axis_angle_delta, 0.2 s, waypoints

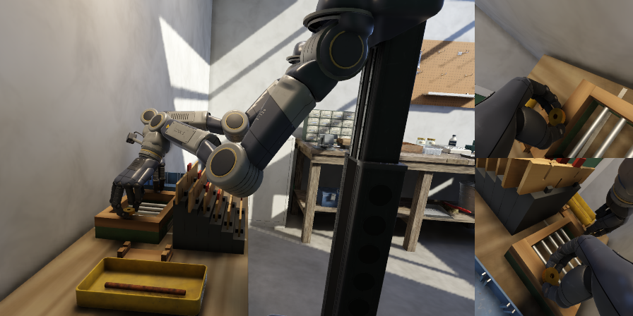R 540 -26 83, 0 0 -100, -42 91 0, 21, tips 15 29 124, 24 65 125, 6 66 125, -10 43 56, -22 42 51. L 533 173 82, 0 0 -100, -35 -94 0, 21, tips 15 -31 124, 24 -68 125, 6 -67 125, -10 -42 56, -22 -42 51. Base. Camera 209 765 369, 9 -97 -21, -99 -10 7

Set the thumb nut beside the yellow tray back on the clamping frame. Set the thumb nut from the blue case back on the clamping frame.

right position: 0.0 0.1 -0.1; rotation: 0.00 0.00 -1.00 21.5; gripper: 0.7; thumb: 0.1 1.3 -0.3; index: -0.1 -0.7 -0.2; middle: 0.0 -0.4 -0.2; ring: 0.0 0.0 0.0; little: 0.1 -0.1 0.1
left position: 0.0 0.1 -0.1; rotation: 0.00 0.00 -1.00 21.5; gripper: 0.7; thumb: 0.2 -1.3 -0.3; index: -0.1 0.6 -0.1; middle: 0.0 0.6 -0.1; ring: 0.0 -0.1 0.0; little: 0.1 0.1 0.0
base: 0.0 0.0 0.0
